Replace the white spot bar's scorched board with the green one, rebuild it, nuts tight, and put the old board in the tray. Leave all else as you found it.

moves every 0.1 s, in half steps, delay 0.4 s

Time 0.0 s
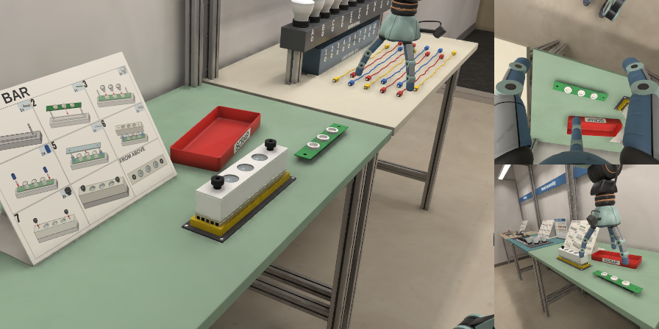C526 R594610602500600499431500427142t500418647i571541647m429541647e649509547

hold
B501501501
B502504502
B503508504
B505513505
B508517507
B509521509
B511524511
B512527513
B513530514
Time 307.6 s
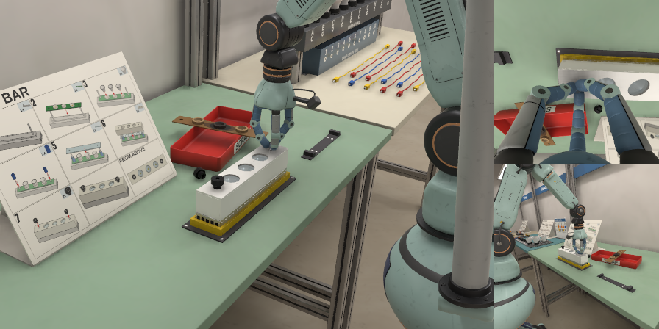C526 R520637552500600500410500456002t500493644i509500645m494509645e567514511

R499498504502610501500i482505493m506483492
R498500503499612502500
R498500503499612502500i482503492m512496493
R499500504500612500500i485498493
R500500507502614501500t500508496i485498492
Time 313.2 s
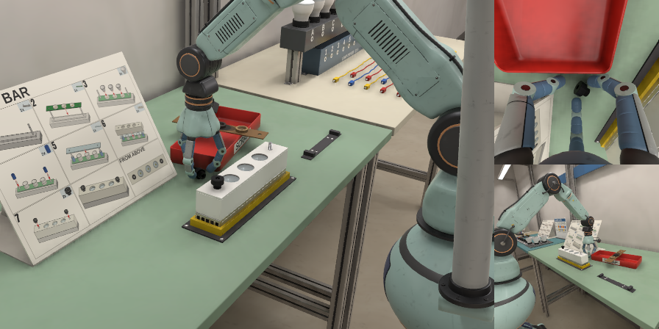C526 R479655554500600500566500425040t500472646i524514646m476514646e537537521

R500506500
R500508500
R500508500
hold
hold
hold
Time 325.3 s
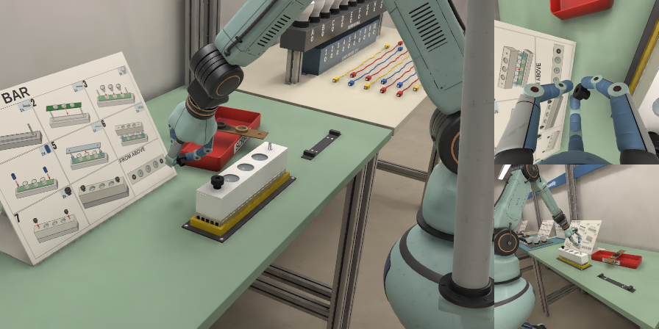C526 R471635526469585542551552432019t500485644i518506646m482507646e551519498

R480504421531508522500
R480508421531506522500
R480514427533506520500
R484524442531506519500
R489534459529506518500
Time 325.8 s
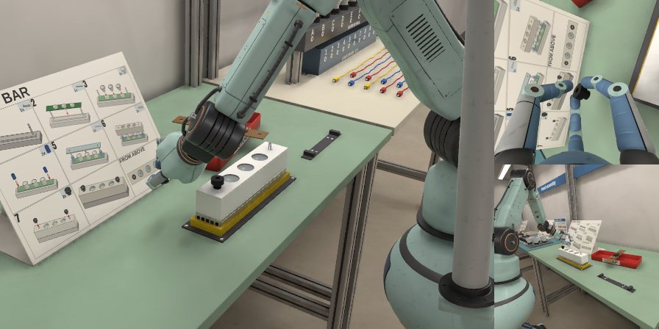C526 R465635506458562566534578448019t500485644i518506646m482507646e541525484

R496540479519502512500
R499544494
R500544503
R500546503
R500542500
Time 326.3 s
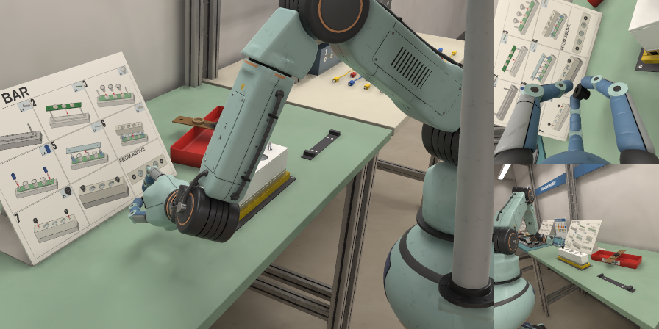C526 R461640491453534582517594470019t500485644i518506646m482507646e528542465

R501536498
R500522500500500500500
hold
hold
hold
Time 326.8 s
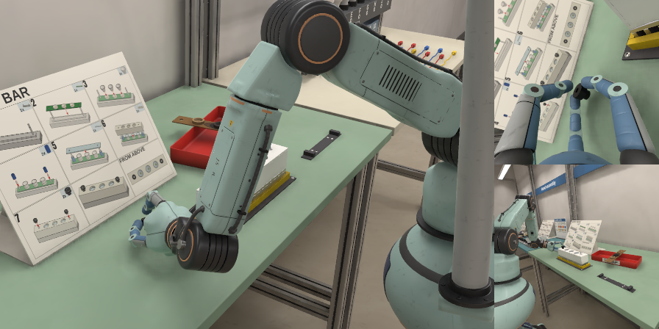C526 R461651491453533582516594472019t500485644i518506646m482507646e522552462

hold
R500500500
R500504500
R500506500
R500508500
R500508500
R500508500
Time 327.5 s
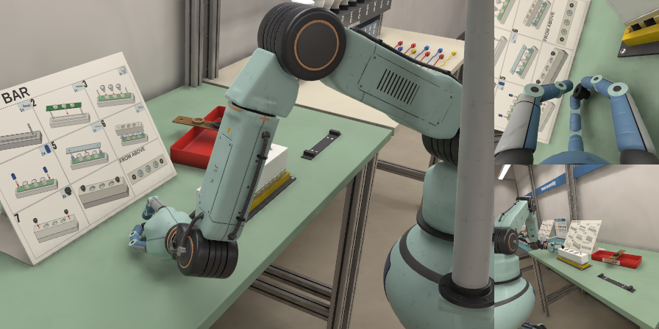C526 R461653491453533582516595472019t500485644i518506646m482507646e521554461

R500508500
R500508500
R500498500
hold
hold
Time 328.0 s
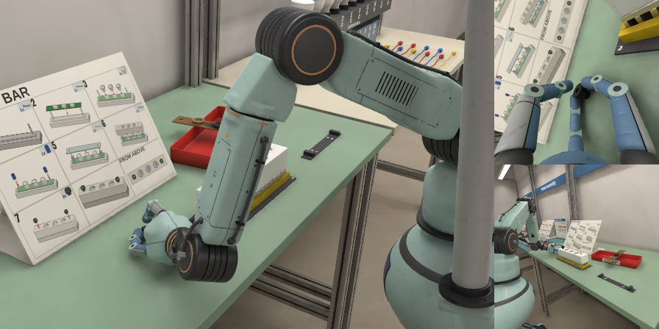C526 R461655491453533582516595472019t500485644i518506646m482507646e520556461

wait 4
Rt500499500i493500497m507500497
R502500501t500494501i499503499m502503499
Rt500488503i506507501m495507501
R500500500t500487502i508508501m493507501
Ri508509502m493507501
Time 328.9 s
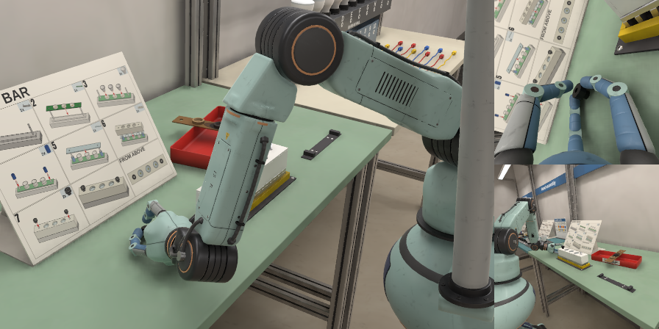C526 R461655491453533582516595472019t500485644i517505646m482506646e520556461

hold
Rm496504500
Ri503506500
hold
R500502500
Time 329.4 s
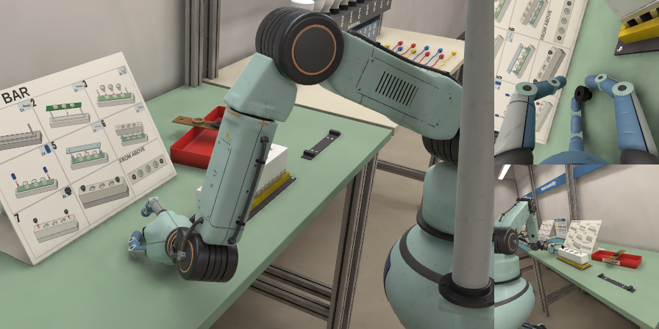C526 R461655491453533582516595472037t500472646i523511646m477512646e520556461

R500500500i503507501m498504501
R500500500
R504496495
R509488484i502506501m500502501
R513482477m501500500
R513478477i499499501m502498500
R514478478i498496500
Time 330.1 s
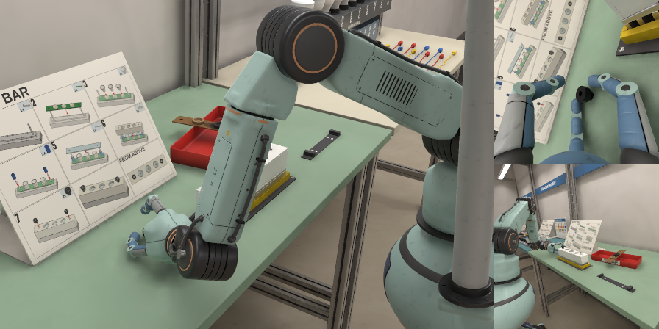C526 R461655491453533582516594472043t500471646i525514646m474515646e520555461

R513480477m501498500
R509484482i499497499
hold
hold
hold
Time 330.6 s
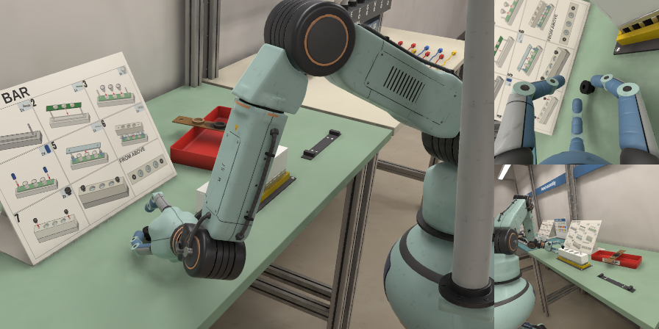C526 R464650486453533582516594471044t500471646i526518647m474516647e523552458

R500486500
R500474500498500499500i499500500m501499499
R499480504486500492500t500503499i495497498m506496498
R497492508475500486500t500499500i500499500m501499499
R494496511471500482500t500503500i496498499m504498499
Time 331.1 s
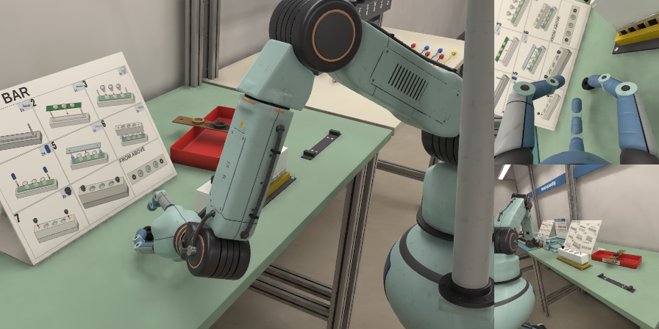C526 R465648484453533582516595472042t500471646i525515646m475515647e525550457

R494496511467500480500t500505499i494496498m507496498
R494496511467500480500
R493498512468500483500t500498501i503502501m496502501
R493498512468500483500
R495498514467500480500m493504502
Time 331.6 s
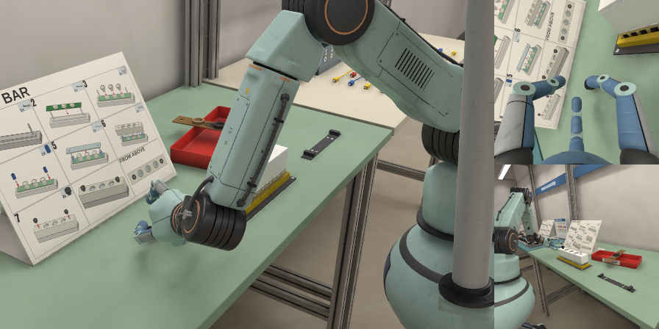C526 R464645485456548576524588458038t500472646i523513646m478513646e529541463

R495498514467500480500t500499500
R493500512468500483500
R493502512468500483500
R494502511467500480500
R496502509469500481500
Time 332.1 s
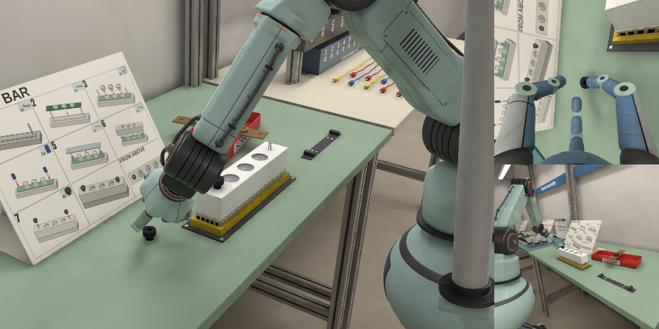C526 R463645487468575557538566435038t500472647i523514646m477513646e535532475

R497502508469500481500
R498504506469500481500
R498504506466500482500
R496504505466498482500
R498502503469498481500
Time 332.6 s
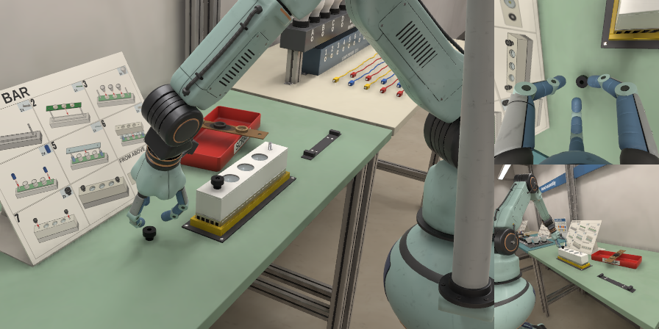C526 R462646489482593532546537419039t500472646i524514646m476514646e536529484

R499502502480500490500
R500502500492500497500
hold
hold
hold
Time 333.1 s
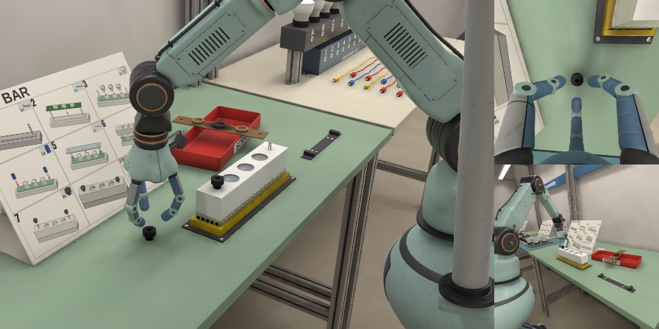C526 R462647489498600504550504413039t500472646i524514646m476514646e533533491

R500516500
R498532499
R497536500
R500530500
R500524500
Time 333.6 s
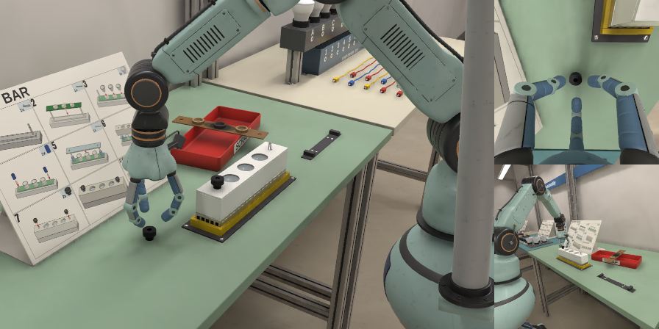C526 R462647489500600500550500413039t500472646i524514646m476514646e532533492

R500522500
R500514500
hold
hold
Rt500505500i496497500m505497500
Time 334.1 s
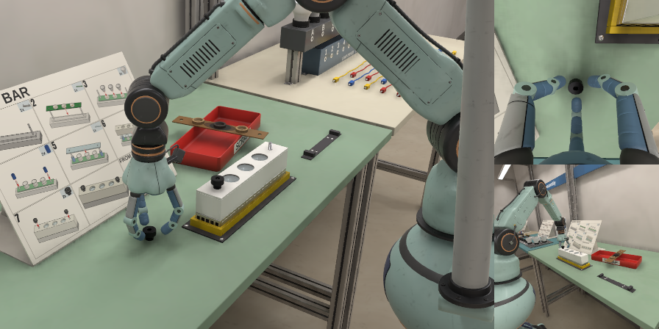C526 R461655489500600500550500413039t500472646i524514646m476514646e529537492

Rt500511500i490494500m510494500
Rt500511500
Rt500512500i490494500m510494500
Rt500502499i498499499m503499499
Rt500506496i492495495m509495495
Rt500510494i486492491m514491491
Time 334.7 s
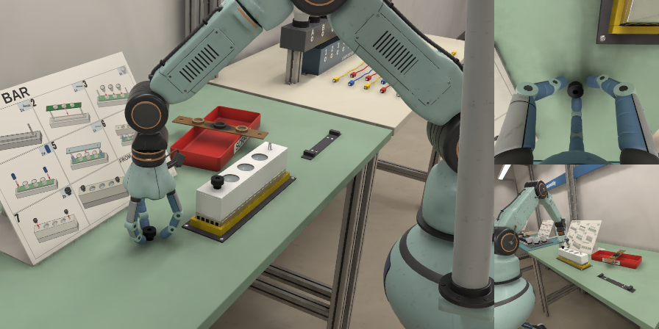C526 R461657489500600500550500413032t500477646i521512646m479512647e528538492

Rt500512494i484491491m515491491
Ri485492492
Ri486492492
hold
hold
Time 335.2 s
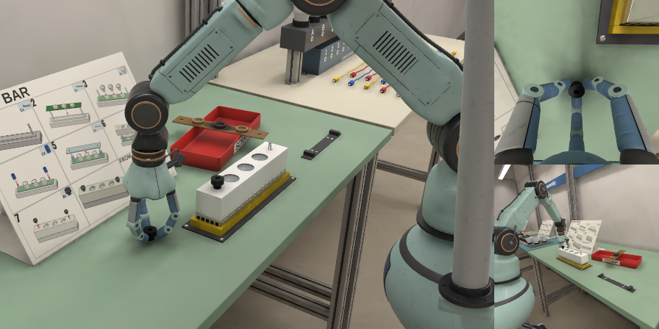C526 R461657489500600500550500413020t500482646i516509646m485509646e528538492

R500494500
R500482500
R502448501
R507414508
R527400528500498500500
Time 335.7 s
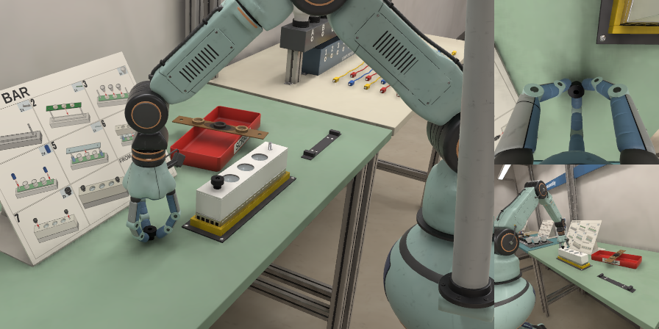C526 R461657489500600500550500413019t500482646i515509646m485509646e528538492

R547406551500496497500
R568430572500496497500t500512494i487492493m513490492
R583454589500496500500
R589472594500496500500
R590478597501496498500
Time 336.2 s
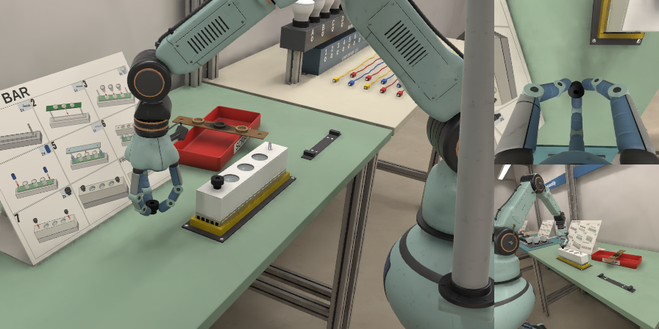C526 R464640492499600500550501414019t500482646i515509646m485509646e536529493

R590480597
R591482595501498498500
R593482596501496498500
R591482598
R591488598501496496500
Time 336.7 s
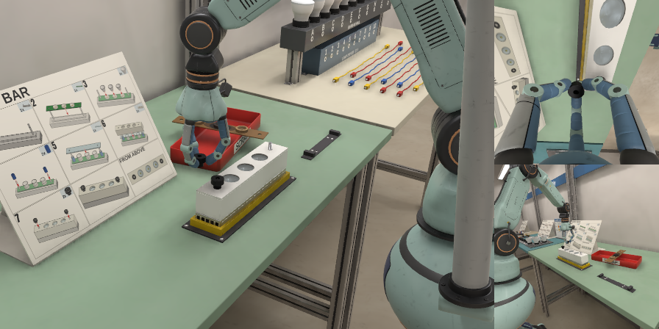C526 R485628515499600500554500416019t500482646i515509646m485508646e556516501

R585498590501496496500
R566520571
R544540548503498500500
R522538524i488491493
R507526508
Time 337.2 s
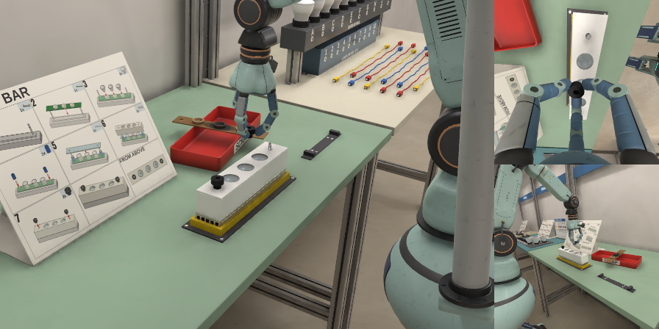C526 R509623540499600499556500417019t500482646i515509646m485508646e571511504

hold
R500504500
hold
hold
hold
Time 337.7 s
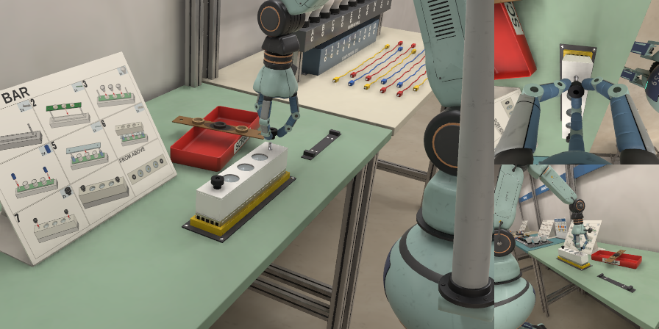C526 R519630552500600500557500418019t500482646i516508646m485508646e570512508

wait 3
R500504500
R500506500
R500506500
R500506500
R500506500
R500506500
R500506500
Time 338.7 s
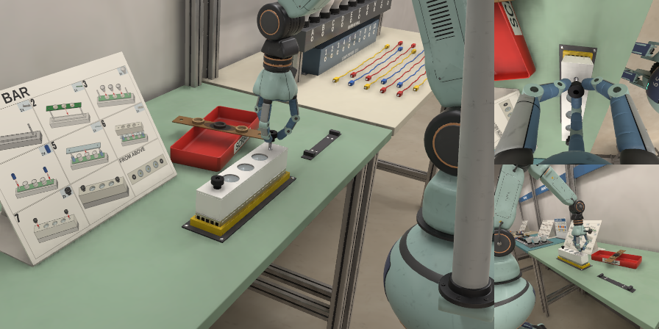C526 R519631552500600500557500418019t500482646i516508646m485508646e570512508

R500508500
R500500500
hold
hold
hold
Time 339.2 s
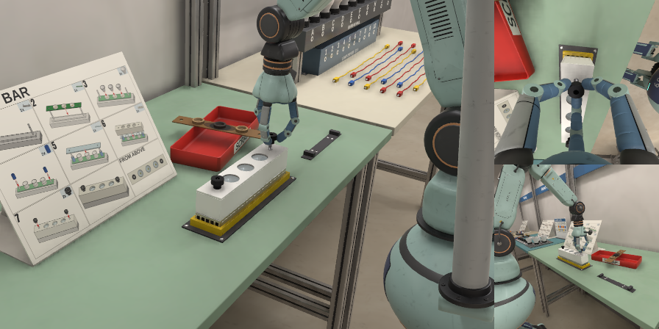C526 R519632552500600500557500418019t500482646i516508646m485508646e569512509

hold
hold
hold
R500502500
R500506500
R500508500m512490493
